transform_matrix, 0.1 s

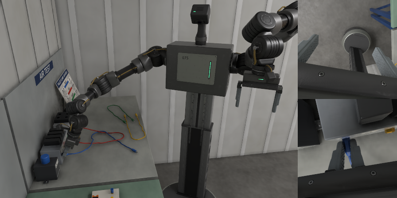R 598 -586 957, 24 -39 -89, -85 -52 0, 13. L 552 307 1372, 0 0 -100, 0 -100 0, 110. Base. Camera 1400 246 1710, -85 -36 -38, -38 92 0
right matrix: 0.464 -0.854 0.235 0.598 -0.761 -0.520 -0.387 -0.586 0.453 0.001 -0.891 0.957; gripper: 0.013
left matrix: 1.000 0.000 0.001 0.552 0.000 -1.000 -0.003 0.307 0.001 0.003 -1.000 1.372; gripper: 0.110
base: 0.000 0.000 0.000

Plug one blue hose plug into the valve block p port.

right matrix: 0.462 -0.854 0.239 0.599 -0.758 -0.520 -0.394 -0.588 0.461 0.001 -0.887 0.956; gripper: 0.000
left matrix: 1.000 0.000 -0.001 0.555 0.000 -1.000 0.000 0.304 -0.001 0.000 -1.000 1.372
